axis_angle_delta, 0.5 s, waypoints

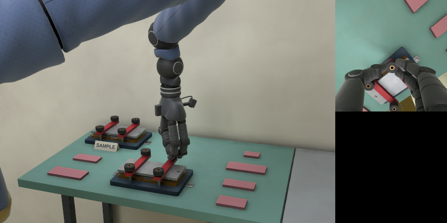R 704 -15 875, 1 0 -100, -28 -96 0, 19, tips 0 -21 176, 15 20 178, -15 20 178. Base. Camera -56 -875 1376, 62 72 -31, 75 -66 -2

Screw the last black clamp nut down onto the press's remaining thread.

position: 0.1 -0.1 0.0; rotation: 0.00 0.00 -1.00 57.1; gripper: 0.4; thumb: 0.0 1.1 -0.4; index: 0.0 -0.9 -0.3; middle: 0.0 -0.8 -0.2
base: 0.0 0.0 0.0
